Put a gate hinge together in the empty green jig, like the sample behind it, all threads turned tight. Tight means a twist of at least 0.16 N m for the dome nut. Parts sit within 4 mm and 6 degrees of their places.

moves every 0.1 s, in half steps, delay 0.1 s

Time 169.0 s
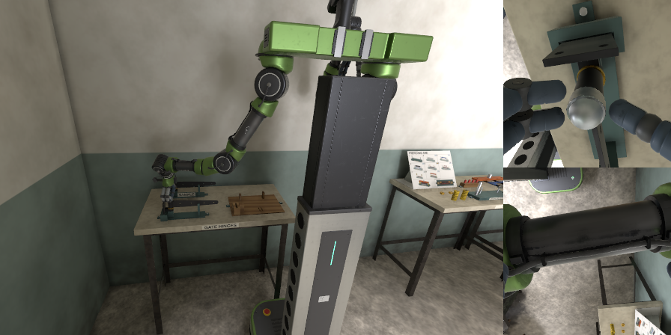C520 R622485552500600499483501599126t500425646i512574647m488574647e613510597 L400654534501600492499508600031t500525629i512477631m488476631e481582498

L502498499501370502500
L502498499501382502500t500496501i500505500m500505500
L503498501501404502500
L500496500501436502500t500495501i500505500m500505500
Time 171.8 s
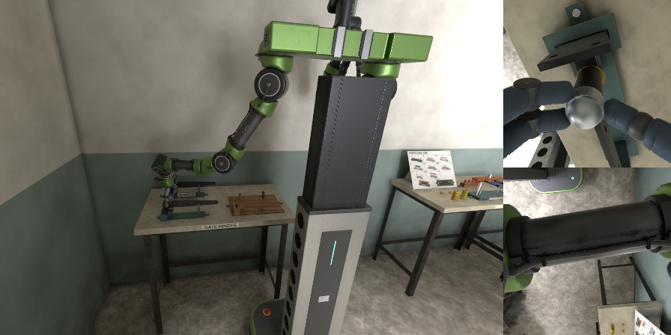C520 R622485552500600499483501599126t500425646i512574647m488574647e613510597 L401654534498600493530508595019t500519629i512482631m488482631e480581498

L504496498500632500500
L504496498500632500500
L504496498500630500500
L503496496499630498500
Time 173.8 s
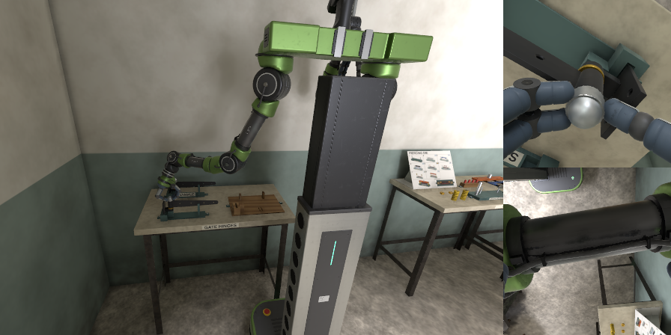C520 R621485552500600499483501599126t500425646i512574647m488574647e612510597 L400655534507600504415508448019t500519629i512482631m488482630e488584504

L500496500500608504500t500498499i500502499m500502499
L499496498502582504500t500501500i500499500m500499500
L499496498501548502500t500502500i500498500m500498500
Lt500504500i500497500m500496500
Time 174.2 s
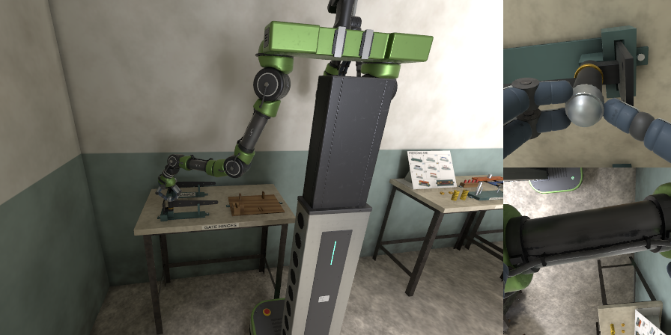C520 R622485552500600499483501599126t500425646i512574647m488574647e612510597 L400654534507600500400507506022t500520629i512481631m488481631e493586500

Lt500504500i500497500m500496500
hold
Li500498500
hold
hold
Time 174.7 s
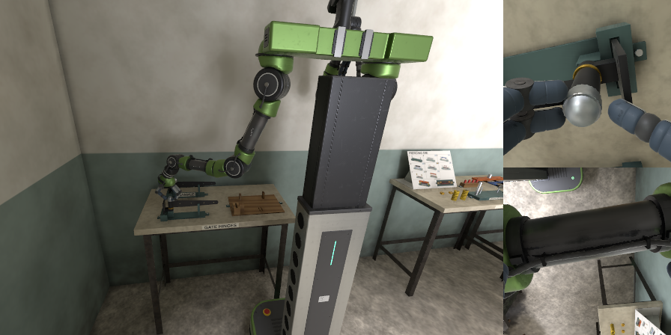C520 R621485552500600499483501599126t500425646i512574647m488574647e612510597 L400654534507600499401507512030t500524629i512477631m488477631e493587499

L505498497
L505500497
hold
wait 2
L502498499500476500500
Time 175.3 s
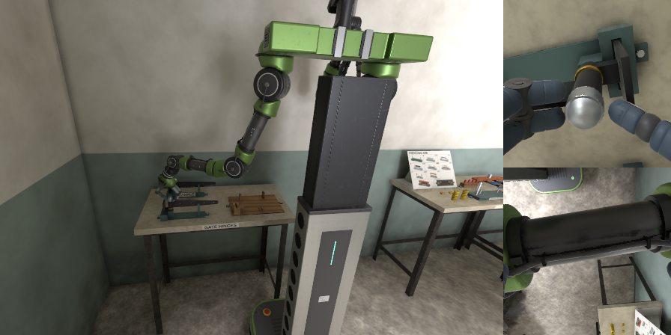C520 R622485552500600499483501599126t500425646i512574647m488574647e612510597 L400655534507600499401507512030t500524629i512477631m488477631e493587499

L504498498500448500500
L504496498500410500500
L503498496500384500500
L501496497500368500500
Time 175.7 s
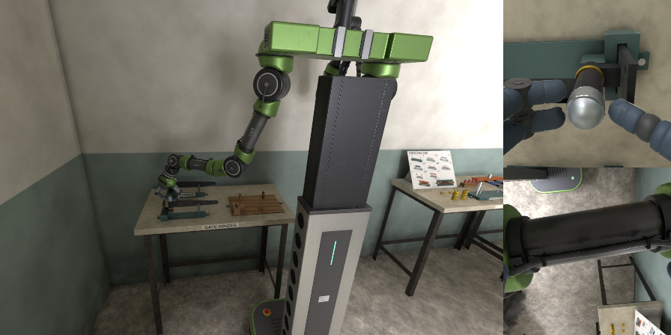C520 R622485552500600499483501599126t500425646i512574647m488574647e612510597 L401655534508600501401508487030t500524629i512477631m488477631e492586501

L501498497498362501500
L501496497498362501500
L502496499498362501500
L504496498498362501500
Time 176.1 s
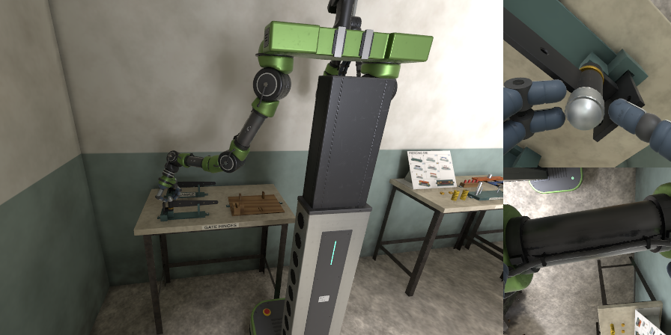C520 R622485552500600499483501599126t500425646i512574647m488574647e612510597 L401655534505600506439508421030t500524629i512477631m488477631e485582506

L504496498500360500500
L504496495499360498500
L503496496499362498500
L504496498499362498500
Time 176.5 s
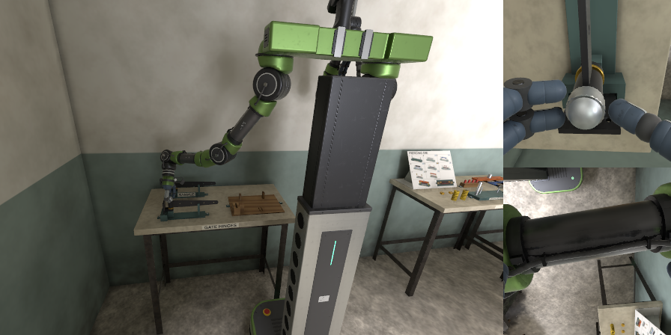C520 R622485552500600499483501599126t500425646i512574647m488574647e613510597 L401655534498600508516508402030t500524629i512477631m488477631e474575510

L504496498500362500500
L504496498500362500500
L504496498500362500500
L504496498499362498500
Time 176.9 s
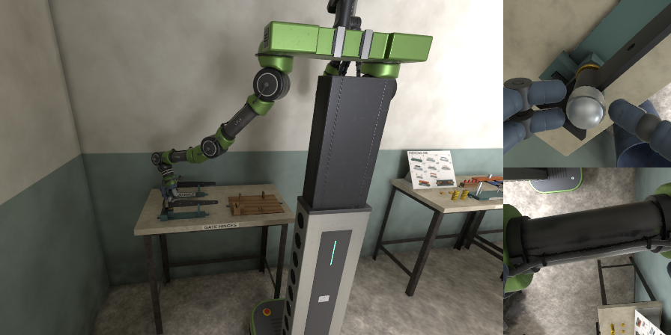C520 R621485552500600499483501599126t500425646i512574647m488574647e613510597 L401655534493600504583508444030t500524629i512477631m488477631e465568510

L504496498502360499500
L504498498502360499500
L504498498502364499500t500496500i500505499m500505499
L504498500502386499500t500490500i500506499
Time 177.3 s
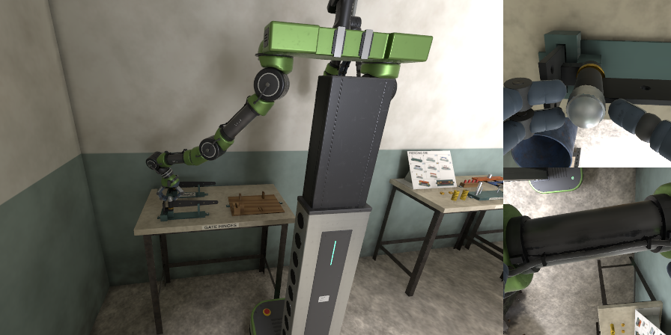C520 R621485552500600499483501599126t500425646i512574647m488574647e613510597 L400655534492600498597508522030t500524629i512477631m488477631e466570505

L504496500502414499500t500495500m500505500
L504496498502450499500t500501500i500505500m500505500
L501498497500476500500t500499499i500501500m500501500
Lt500491495i500505497m500505497
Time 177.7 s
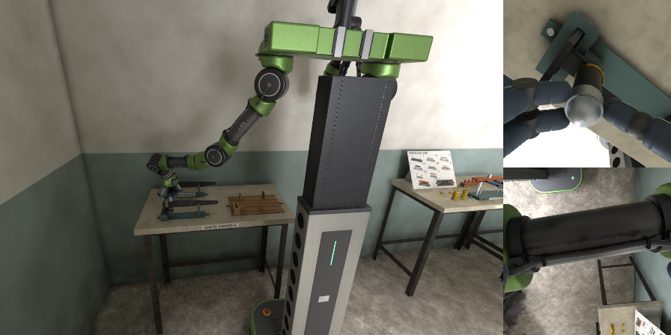C520 R622485552500600499483501599126t500425646i512574647m488574647e613510597 L401654534495600495570507571021t500520630i512481631m488481631e472575501

Lt500483490i500510494m500509494
Lt500480487i500513493m500513493
Li500514493
Lm500514493
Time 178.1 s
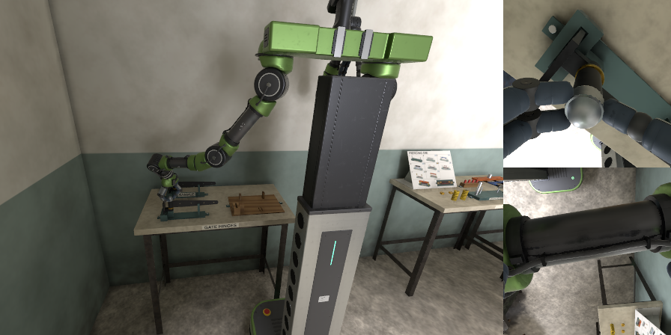C520 R621485552500600499483501599126t500425646i512574647m488574647e613510597 L401655534496600494568507573018t500517628i512482630m488482630e472575501

Lt500482489
L501496497
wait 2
L501496497502516499500
L501496497502534499500
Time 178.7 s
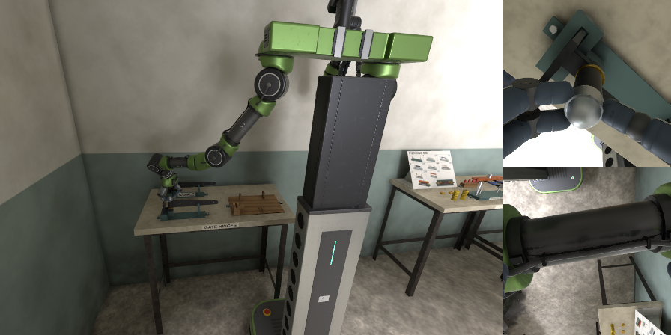C520 R622485552500600499483501599126t500425646i512574647m488574647e613510597 L401655534495600494568508573018t500517628i512482630m488482630e472575501

L501496497502564499500
L503496496502588499500
L503496496502604499500
L503496496502610499500
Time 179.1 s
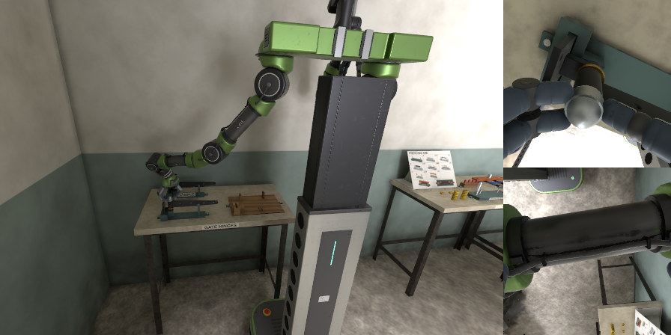C520 R622485552500600499483501599126t500425646i512574647m488574647e613510597 L401655534493600497590508543018t500517628i512482630m488482630e468572503

L501496497499610498500
L501496497499610498500
L501496497499610498500
L501496497501608497500
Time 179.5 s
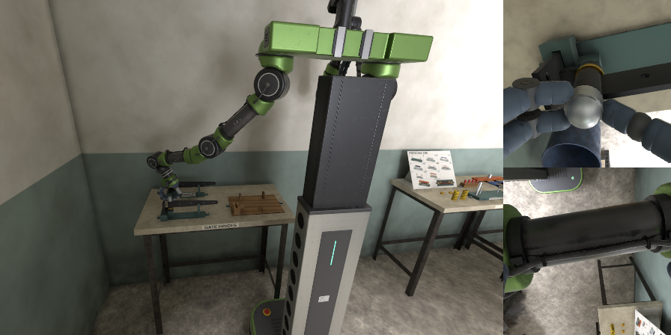C520 R622485552500600499483501599126t500425646i512574647m488574647e612510597 L401655534492600501598508481018t500517628i512482630m488482630e464567508

L501496497499594498500t500483490i500515492m500514492
L501496497499576498500
L503496496499562498500
L501496497500556500500
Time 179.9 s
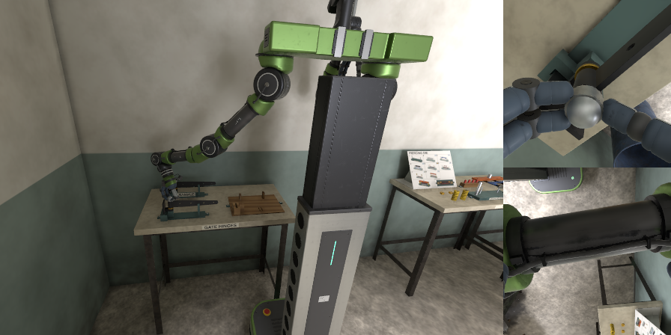C520 R622485552500600499483501599126t500425646i512574647m488574647e612510597 L401655533495600505575507434018t500517628i512482630m488482630e465567511

L501496497500554500500
L501496497498554501500
L501496497498554501500
L502496499498554501500
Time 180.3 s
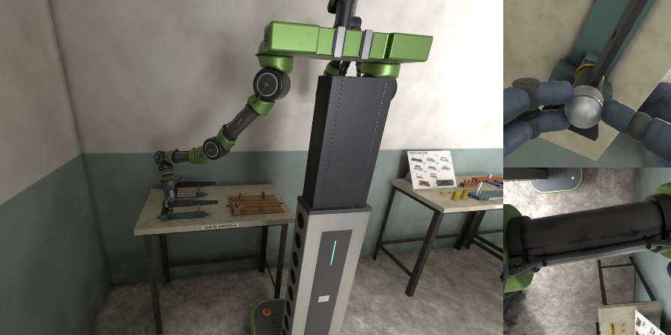C520 R622485552500600499483501599126t500425646i512574647m488574647e612510597 L400655533496600506551507414018t500517628i512482630m488482630e468570511

L502496499500552500500
L502496499499552498500
L501496497499552498500
L501496497498554501500
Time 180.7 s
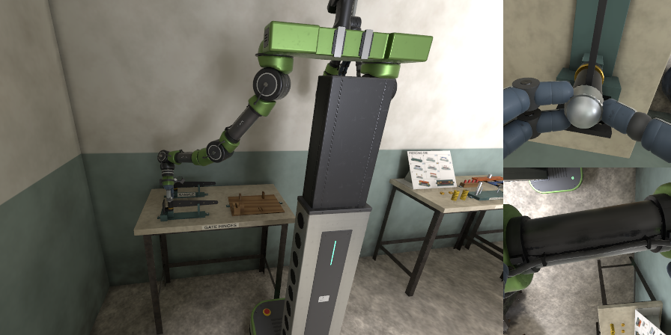C520 R621485552500600499483501599126t500425646i512574647m488574647e612510597 L400655534499600507522507403018t500517628i512482630m488482630e472573511

L503496496498554501500
L503496496498554501500
L501496497500552500500
L502496499500552500500
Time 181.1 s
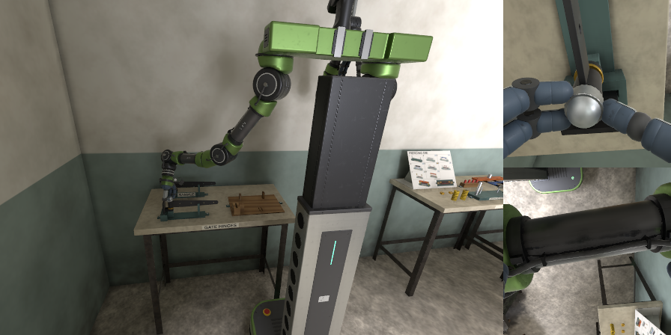C520 R622485552500600499483501599126t500425646i512574647m488574647e613510597 L400655533501600507490507401018t500517628i512482631m488482630e477576510

L502496499500554500500t500484491i500516491m500515491
L502496499498552501500
L502496499498542501500
L504498498500490500500
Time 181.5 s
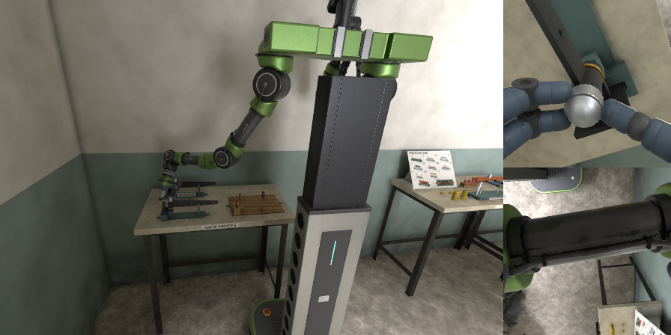C520 R621485552500600499483501599126t500425646i512574647m488574647e612510597 L400655533503600507461507408018t500517628i512481631m488482630e481579508

hold
hold
hold
hold
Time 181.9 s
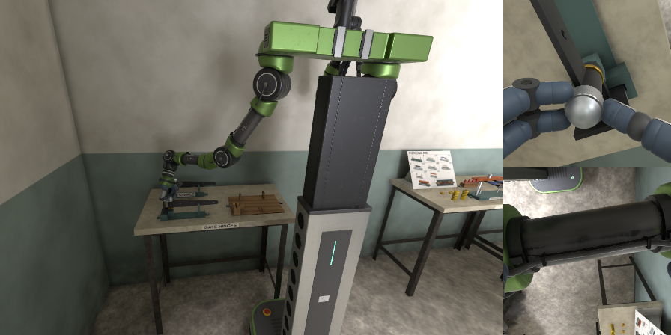C520 R622485552500600499483501599126t500425646i512574647m488574647e613510597 L400655534503600507468508406018t500517628i512482631m488482630e480579508

L501496497498510501500
L501496497499520503500
L502496499499530503500
L502496499499532503500
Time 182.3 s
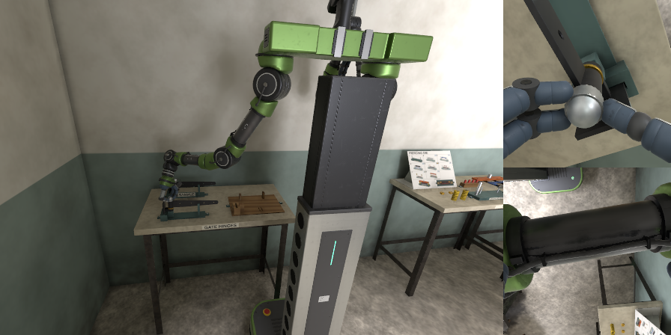C520 R621485552500600499483501599126t500425646i512574647m488574647e612510597 L400655533503600507462507408018t500517628i512482631m488482630e481579508

hold
L502496499498512501500
hold
hold
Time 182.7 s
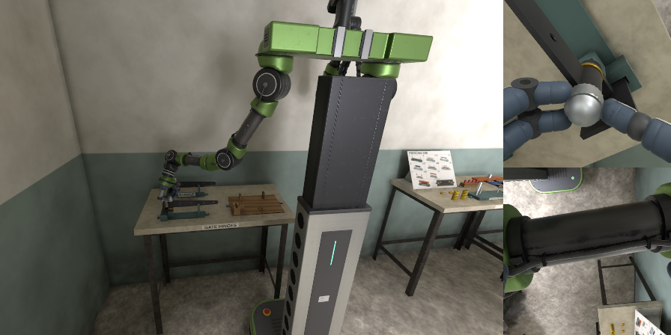C520 R621485552500600499483501599126t500425646i512574647m488574647e612510597 L400655534503600506452507413018t500517628i512481631m488483630e483581507

hold
L504496498500502500500t500484492i500517490
Lt500492497i500509496m500508496
Lt500500499i500501500m500501500
Lt500501500i500499500m500498500
Lt500502500i500497500m500497500
Lt500503500i500496500m500496500
Lt500505500i500495500m500495500
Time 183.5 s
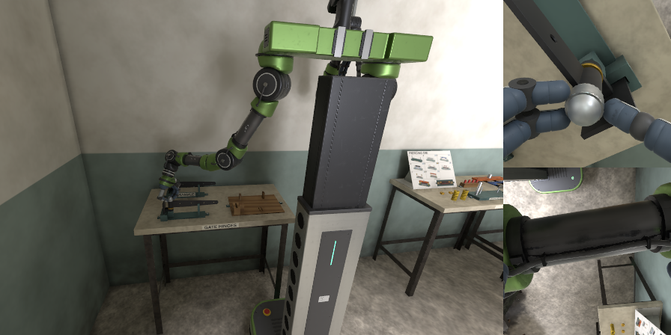C520 R622485552500600499483501599126t500425646i512574647m488574647e613510597 L400655533503600506451507413023t500520629i512479631m488481630e483581507

Lt500505500i500497500
Lt500503500
Li500500499
hold
L503488496t500507500i500494500m500493500
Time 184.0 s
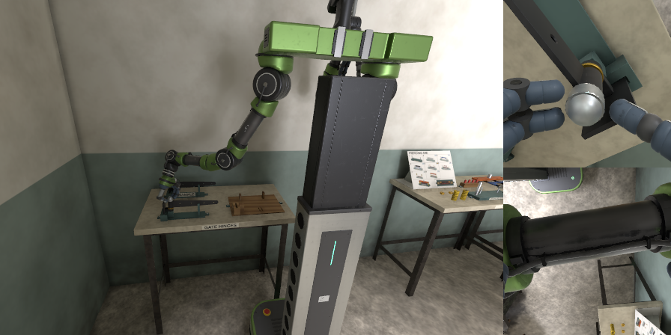C520 R621485552500600499483501599126t500425646i512574647m488574647e612510597 L400655534503600506451507413032t500525629i512476631m488476631e483581507

L504474498
L505456497t500507501i500493501m500492501
L510440497t500512512i500487512m500487512
L519426492t500515515i500484515m500485515
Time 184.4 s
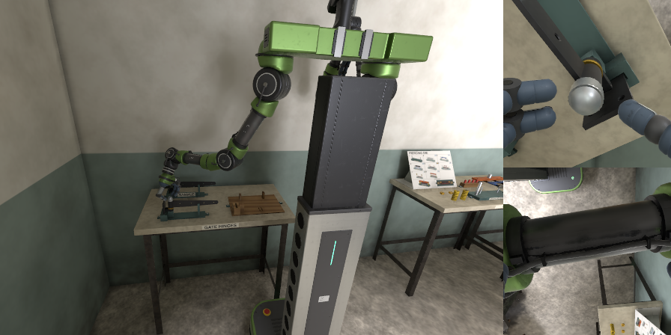C520 R621485552500600499483501599126t500425646i512574647m488574647e612510597 L400650533503600506451507413046t500532630i512469632m488469632e484581507

L532416487t500517512i500487511m500487511
L537420485t500511506i500490505m500491505
L535436486i500494502m500494502
L526456489
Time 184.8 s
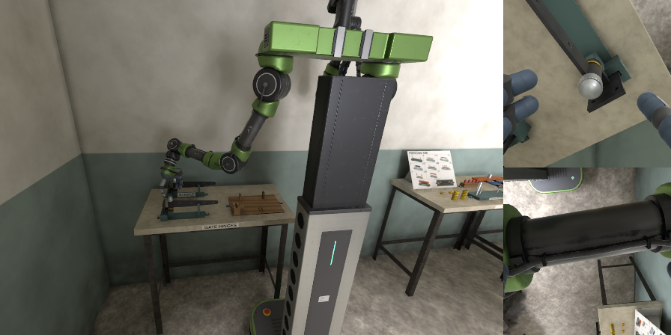C520 R622485552500600499483501599126t500425646i512574647m488574647e612510597 L405637532503600506451507413082t500551645i512452646m488452646e489584505

hold
hold
hold
hold
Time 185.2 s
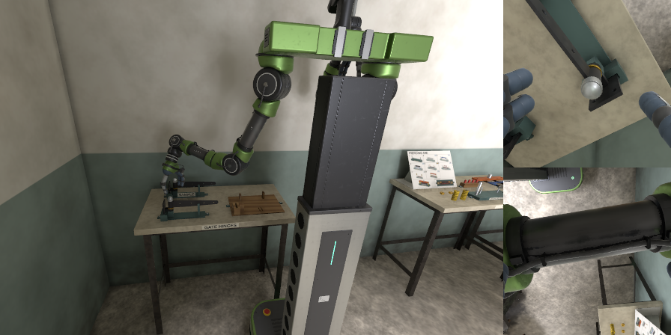C520 R622485552500600499483501599126t500425646i512574647m488574647e612510597 L407633531503600506451507413085t500552645i512449646m488449646e491585504

hold
hold
hold
hold
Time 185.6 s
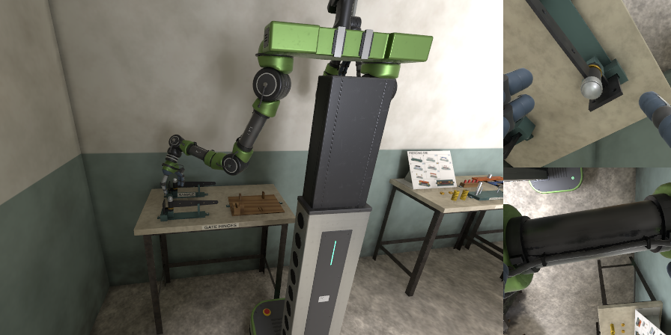C520 R622485552500600499483501599126t500425646i512574647m488574647e612510597 L407633531503600506451507413085t500552645i512449646m488449646e491585504

hold
hold
hold
hold
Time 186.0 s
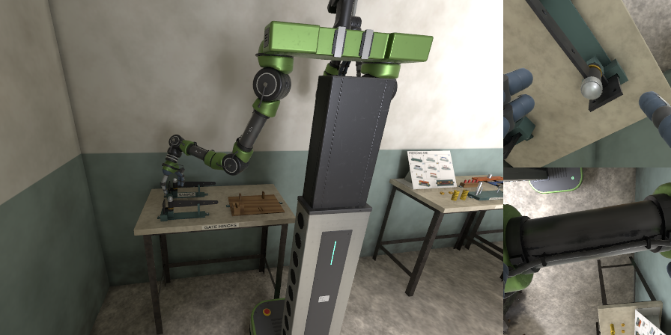C520 R622485552500600499483501599126t500425646i512574647m488574647e612510597 L407633531503600506451507413085t500552645i512449646m488449646e491585504

done
